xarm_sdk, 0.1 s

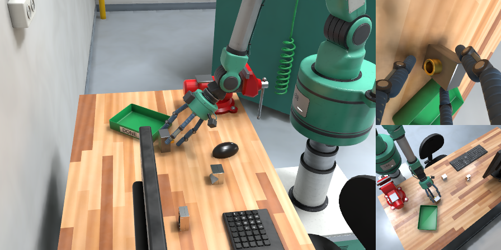R 724 186 46, 67 6 -74, 28 90 33, 74. Camera 859 1333 894, -14 -81 -57, -99 15 3
arm.set_servo_cartesian([723.9, 186.0, 45.9, 155.9, 35.6, 148.0])
arm.set_gripper_position(489)

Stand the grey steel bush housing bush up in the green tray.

arm.set_servo_cartesian([724.0, 186.1, 45.6, 155.4, 35.4, 147.7])
arm.set_gripper_position(223)
